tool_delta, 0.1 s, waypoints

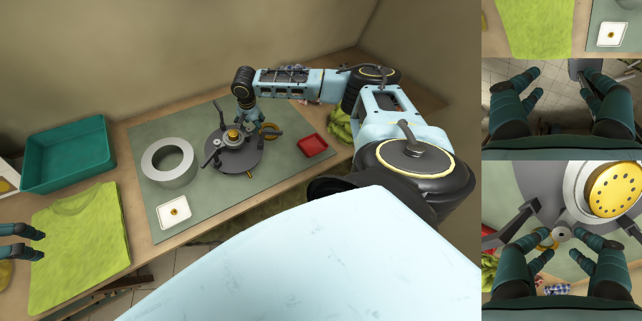R 40 535 487, 13 98 16, -92 6 39, 34, tips 19 -25 132, 19 25 131, -19 20 130, -19 -20 131. L -407 352 12, 2 100 1, 89 -2 46, 62, tips 19 39 131, 19 -39 131, -19 -39 131, -19 39 131. Base. Head -34 59. Camera 665, 0 86 51, 100 0 0

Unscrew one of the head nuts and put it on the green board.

R507487498524499599498t500501500i500499500m500503501r500496500 L500500500500500500501t500500500i500500500m500500500r500500500 B500500500 E501497
